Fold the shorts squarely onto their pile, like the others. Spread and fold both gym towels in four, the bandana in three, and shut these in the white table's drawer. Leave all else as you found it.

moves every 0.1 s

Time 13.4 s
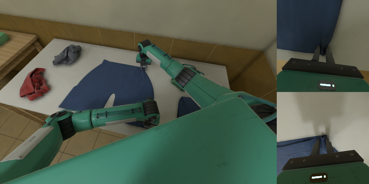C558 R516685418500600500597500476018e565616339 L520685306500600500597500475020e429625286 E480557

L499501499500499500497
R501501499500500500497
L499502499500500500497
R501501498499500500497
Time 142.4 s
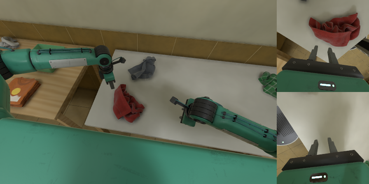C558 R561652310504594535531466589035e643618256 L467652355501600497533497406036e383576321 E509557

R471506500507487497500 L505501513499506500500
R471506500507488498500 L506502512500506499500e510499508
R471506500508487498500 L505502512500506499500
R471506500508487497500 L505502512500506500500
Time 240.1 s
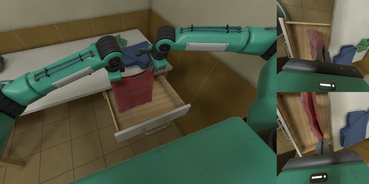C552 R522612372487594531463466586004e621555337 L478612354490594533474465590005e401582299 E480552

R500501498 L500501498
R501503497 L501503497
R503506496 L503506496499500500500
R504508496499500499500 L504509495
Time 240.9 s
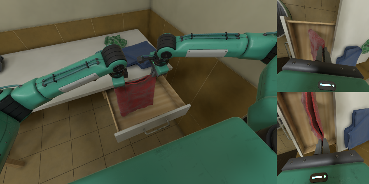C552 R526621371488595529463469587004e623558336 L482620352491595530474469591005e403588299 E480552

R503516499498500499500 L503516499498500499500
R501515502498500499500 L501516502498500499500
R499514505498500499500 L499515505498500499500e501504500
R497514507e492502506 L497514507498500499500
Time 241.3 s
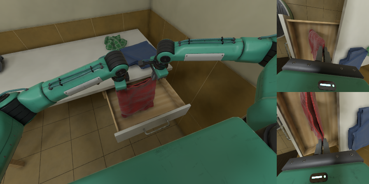C552 R527628372489596526462472588004e622561337 L482628353492596527473472592005e404591298 E480551

R495513510499500499500e488502508 L495512511498500499500
R493511513498500499500 L493512513
R492512515498500499500 L492512514498500500500
R492511516498500499500 L491512516498500500500
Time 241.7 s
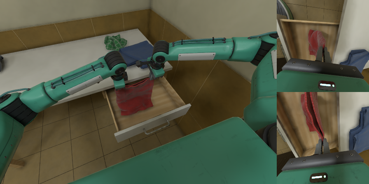C552 R524633378490597523462475589004e617562340 L480633359493597524473475593005e404592298 E480552

R492511516 L491512516498500499500
R491511516499500499500 L491511516
R491512515499500499500 L492511515499500499500
R492511515498500499500 L493512514498500499500
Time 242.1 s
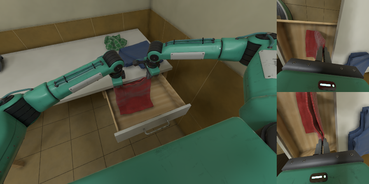C552 R520639385491597521462477590004e611564344 L476639367494597522473477594005e406593298 E480552

R493512514 L494512514
R494512513499500500500 L494511514499500500500
R494512512499500500500 L493512513499500500500e506499503
R494511513499500499500e484504507 L493512512499500499500
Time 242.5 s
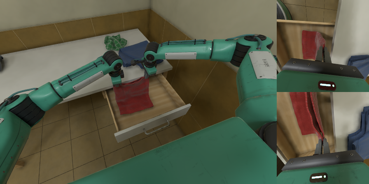C552 R518645392492598518462480590004e605567346 L474645373494598519473480594005e408594299 E480552

R493512513499500499500e483505507 L493512512498500499500
R493512513498500499500e484506506 L494512513
R494512513e483507506 L494512513499500500500
R494511513499500499500 L494512513499500499500
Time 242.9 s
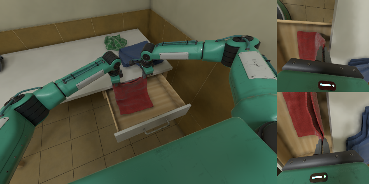C552 R515651398493598516461483591004e599570349 L471651379495598517473482595005e412595300 E480552

R494511511 L494511511499500499500
R494510510499500500500 L495510510499500500500
R496507509499500500500 L495507508499500500500
R497505506 L497505505
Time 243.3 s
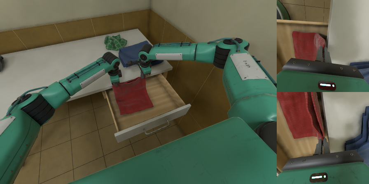C552 R513656403494599514461484591004e593573350 L469656385496599515473484595005e416596301 E480552

R498503503 L498503503
R498501501500500499500 L498501501
L499500500
L499499499499500500500
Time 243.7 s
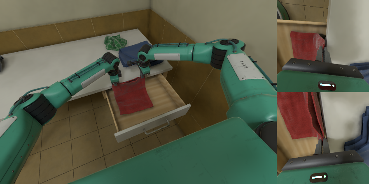C552 R512657405494599514461485591004e592574351 L468657386496599515473484595005e417596301 E480552

hold
hold
R500498499499500500500
hold
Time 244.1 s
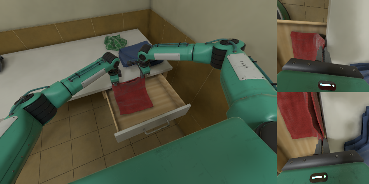C552 R512657405494599514461485591004e591574351 L468657386496599514473485595005e417596301 E480552

hold
hold
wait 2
R500499497 L500500497
R501500495501500500500 L501500495
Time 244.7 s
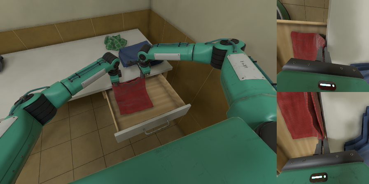C552 R512657404494599514461485591004e592574351 L469657385496599514473485595005e417596301 E480552

R503501491 L502501492501500500500
R504501487501500501500 L503501489502500500500
R506502485502500501500 L505502485502500500500
R507504482502500501500 L507504483502500500500
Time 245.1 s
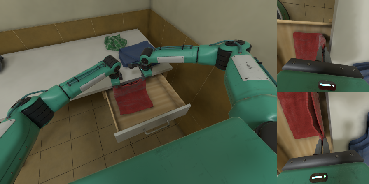C552 R515659399493598516461482591004e596574349 L471658381495598517473482595005e414598299 E480552

R507506481502500501500 L506506483502500501500
R506507482502500501500e510501496 L505508483503500501500
R506509482503500501500e509501496 L506509483503500501500e493507494
R506509483503500501500 L506510483503500501500e495506495
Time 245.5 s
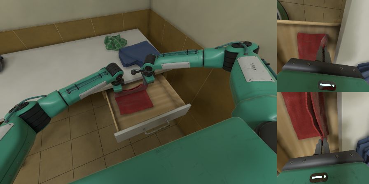C552 R518662391491598520462478590004e602574347 L473662374494597521473478594005e411601296 E480552

R506510483503500501500 L505510484503500500500
R506511483503500501500 L505512484503500500500
R505512483503500501500 L505512484503500501500
R505512484503500501500 L505512485503500501500
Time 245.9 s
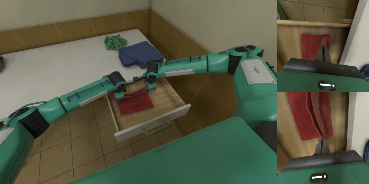C552 R520668385490596524462474589004e607576344 L476668367493596526474473593005e408606293 E480552

R505513484503500501500 L505512485503500501500
R505513484503500502500 L505513485503500501500e501515491
R505513485503500502500 L505513486503500501500e503522487
R505513486503500501500 L504514486503500501500e505526485
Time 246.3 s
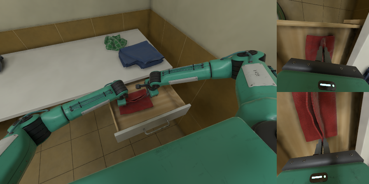C552 R523674378487595528463469588004e610580342 L478674361492595530474469592005e408612289 E480552

R504514486503500501500 L504515487504500501500e505526483
R504515486504500501500 L504515488504500501500e506525483
R505515487504500501500 L503515488503500501500e507524482
R505515488503500501500 L503516489503500501500e508524481
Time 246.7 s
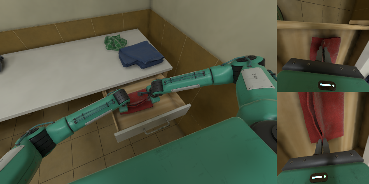C552 R525681373486593533464464586004e612584340 L480681356490594534475465590005e411624281 E480552

R504515488503500502500 L503516490504500501500e509523481
R503515489503500501500 L503515491504500501500e509522482
R502513492503500501500 L503513492503500501500e508517485
R501510493 L502510494e507513488
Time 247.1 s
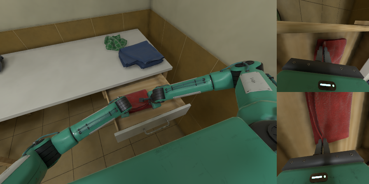C552 R526688369484592537464460584004e614589338 L481688353489592538475460588005e414633274 E480552

R501506495 L501507496502500500500e506510491
R501504497501500500500 L500504497e505508493
Le504504496
L500501498
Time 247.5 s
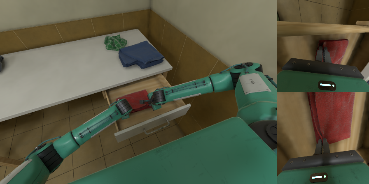C552 R527689368484591538464459584005e614590337 L482689352489591540475459588005e416637270 E480552

hold
hold
R500498498499500500540 L500498499498500500540
R500497498497500499540 L500497499497500500540e506503499
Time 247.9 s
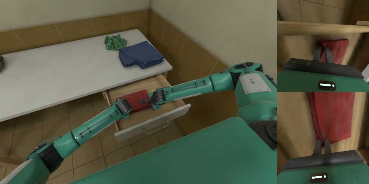C552 R527689368484592537464460585022e614590337 L482689352489592538475460588026e416636270 E480552

R500496499497500498539 L500496499497500499535e507506496
R499495499498500499500 L499496498497500499500e506505497
R499495497497500499500 L499495498497500499500
R500494498497500499500 L500494498498500499500
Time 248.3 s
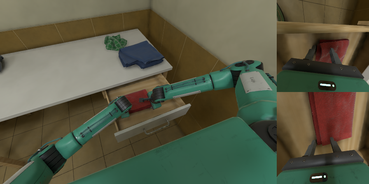C552 R527687368486594532464465586050e613588338 L482687352491594534475465590051e419638269 E480552

R500494498498500499500 L500493498498500499500
R501494497498500499500 L500494498497500499500
R501495498498500499500 L500496498
R500498499 L500498498
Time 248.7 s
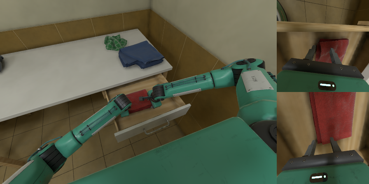C552 R527686367487595530463468587050e614586338 L482686351491595531474468591051e419638270 E480552

hold
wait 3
L500499500
R500499500
hold
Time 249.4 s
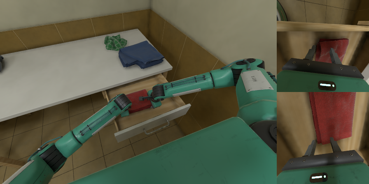C552 R527686367487595530463468587050e613586338 L482686351491595531474468591051e419638270 E480552

hold
hold
R500482497499500499500 L501483497499500500500
R501466495 L502467495498500500500
R501460496499500499500e508479501 L501461495e497491510
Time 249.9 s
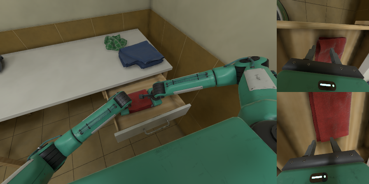C552 R528679367488595529463469588050e616583338 L483679350492595530474469592051e419637271 E480551

R500461498498500499500e506479501 L499461496499500499500e496490511
R499462500e506481500 L497461498e497489511
R499462501 L496462498e497489511
R499462502 L495462499e497489512
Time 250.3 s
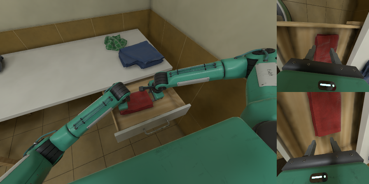C552 R528662367489596527463471588050e619574338 L482662350492595529474470592051e417632276 E480551

R498462503 L493462499e497489512
R498461506 L492461500e497487512
R497461507 L490462500e497486512
R497462508 L489462501e496486512
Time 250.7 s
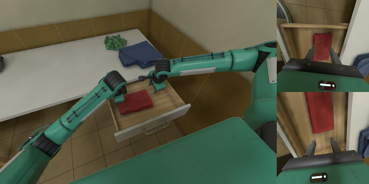C552 R527645370489596527463471588050e621567337 L478645350492595529474470592051e415627280 E480551

R496465508 L489465501e496486511
R497478505 L493478500
R499492501
L499499499
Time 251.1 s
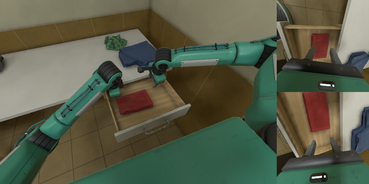C552 R526636372489596527463471588050e621564338 L475636351492595529474470592051e414623283 E480552

hold
hold
R499495498e499497501 L499496499e501496501
R499488498e499490501 L499489499e501489501
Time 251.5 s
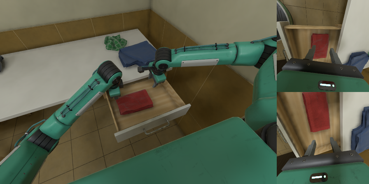C552 R526636372489596527463471588050e621563337 L475636351492596529474470592051e413623283 E480552

R499481499e499483500 L500481499e501482501
R500475499e500479500 L500475498e501478502
R500474498e500478500 L500474498e501477503
R499478498e499480501 L500477499e501479502
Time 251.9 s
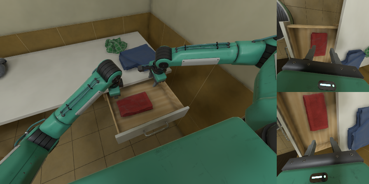C552 R526634372489596527463471588050e621563337 L475634351492595529474470592051e413623284 E480552

R499480499e499482501 L499480499e501480501
R499481499e499482501 L499481499e501480500
R500478499e499480500 L499479499e501479501
R500479499e499480501 L500479498e501479501
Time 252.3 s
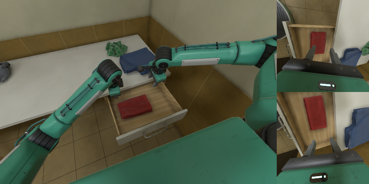C552 R526634372489596527463471588050e621563337 L475634351492596529474470592051e414623284 E480551

R500480499e499480501 L500479498e501480501
R499481498e499481501 L499480499e501480500
R499484498e498483501 L499485499e500481499
R499491499e498489501 L499492498e499488498
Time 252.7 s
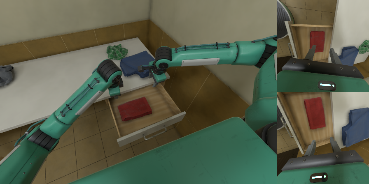C552 R526635372489596527463471588050e621563337 L475635351492595529474470592051e414623283 E480551

hold
hold
hold
hold
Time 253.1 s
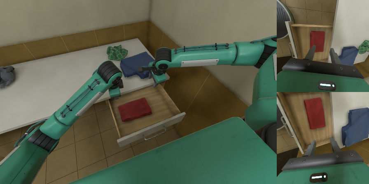C552 R526636372489596527463471588050e621563337 L475636350492595529474470592051e413623283 E480552

hold
B501502500
B503505500
B506510500
B510516501
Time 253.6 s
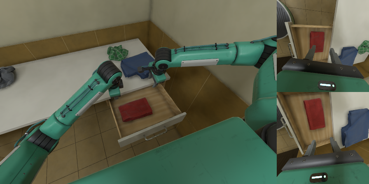C552 R525636372488596527463471588050e620563338 L475636351492595529474470592051e412623283 E480552

B513522501
B515526501
B517530501
B520534502
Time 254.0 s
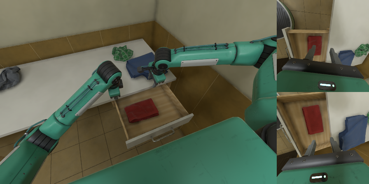C552 R526636372489596527463471588050e621563338 L475636351492596529474470592051e413623283 E480552

L501499499 B523539502
B525543502
B527546502
B529549502
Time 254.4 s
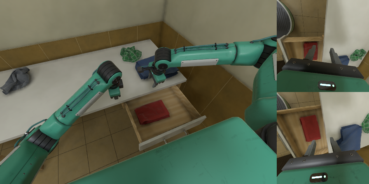C552 R526636372489596527463471588050e620563338 L475636351492595529474470592051e413623283 E480552

R500499498 B531552503
B532555503
B533557503
B535560502
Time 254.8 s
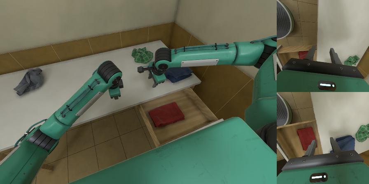C552 R526636372489596527463471588050e620563338 L475636351492595529474470592051e413623283 E480552

B536560503
B536562503
B537563503
B537563502
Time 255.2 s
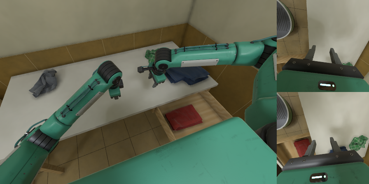C552 R526636372489596527463471588050e621564337 L475636351492595529474470592051e413623283 E480552

B536562503
B536562503
B536561503
B535560503
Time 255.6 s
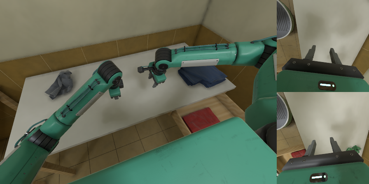C552 R526636372489596527463471588050e621563337 L475636351492595529474470592051e413623283 E480552

B534558503
B533556502
B531553502
B529550502
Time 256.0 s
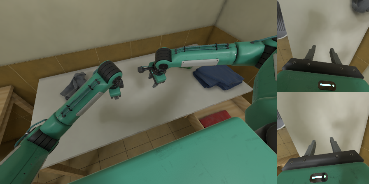C552 R526636372489596527463471588050e622563337 L476636351492596529474470592051e414623283 E480552

B528547502
B526543502
B523539502
B520535502
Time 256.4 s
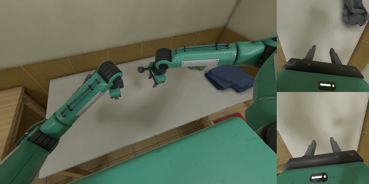C552 R526636372489596527463471588050e622563337 L476636351492596529474470592051e414623283 E480552

B518531502
B516527501
B513522501
B510517501
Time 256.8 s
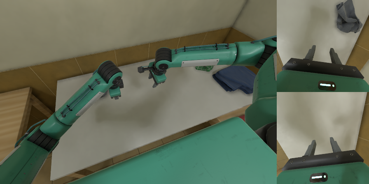C552 R526636372489596527463471588050e622563337 L476636351492596529474470592051e414623283 E480552

B507512501
B504507500
hold
hold
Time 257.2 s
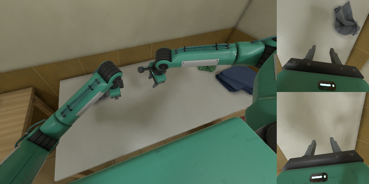C552 R526636372489596527463471588050e622563337 L476636350492595529474470592051e414623283 E480552

hold
hold
hold
hold
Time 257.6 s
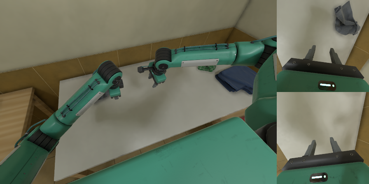C552 R526636372489596527463471588050e621563337 L475636351492595529474470592051e413623283 E480552

hold
hold
E504500
E524496
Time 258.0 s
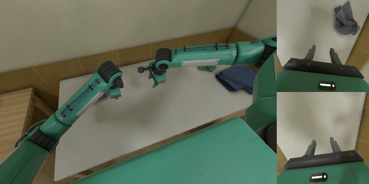C552 R526636372489596527463471588050e621563337 L476636351492595529474470592051e414623283 E480552

E554490
E584485
E600482
E596482
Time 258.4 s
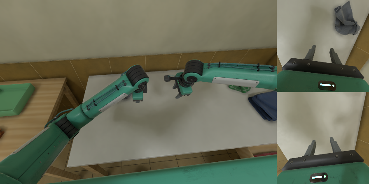C549 R567637359497596529491471595050e647565298 L512637354501595530502470595051e433624308 E497548

E572487
hold
hold
hold
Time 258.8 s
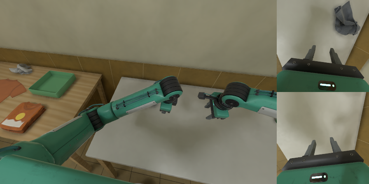C546 R596638340504596529514471595050e660565262 L542638348508595529525470592051e454625323 E511546

hold
hold
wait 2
L487500512499504501494
L476500524498507501500
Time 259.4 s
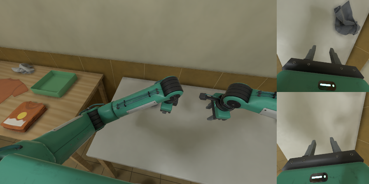C546 R597638340504596529515471595050e659565261 L541638350508596528529471591045e452625324 E512546

L471501529497508501494
L472502528497508501500
L474503527497508502500
L476503526497508502500e479489508
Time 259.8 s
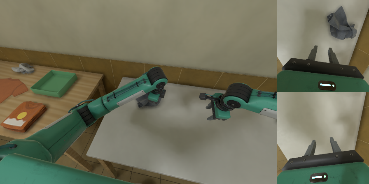C546 R597638340504596529515471595050e660565260 L530639363510597522540476588039e442622326 E512546

L477504526497508502500
L477505526497508501500
L477506526497509501497
L479507526497509501500
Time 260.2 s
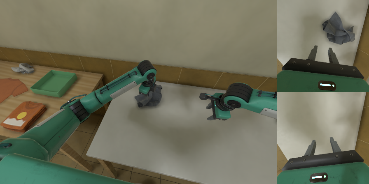C546 R597638340504596529515471595050e660565260 L520642375510598516552481584037e434618328 E512546

L480507526498508502500
L482507525498508502500
L483509524497509502500
L483513524497510503500
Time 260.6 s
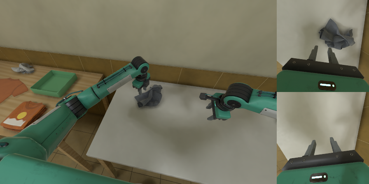C546 R597638340504596529515471595050e660565260 L512646386509599510563487577036e432614330 E512546

L483516524497511504500
L484519524497511504500
L485522523497511503500
L486524523497511503500
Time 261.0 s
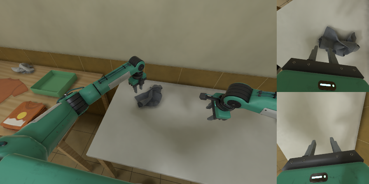C546 R597638340504596529515471595050e660565260 L505654397504600504575494565036e434610333 E512546

L487526523497510504500
L489525521498509503500
L492515513499506502500
hold
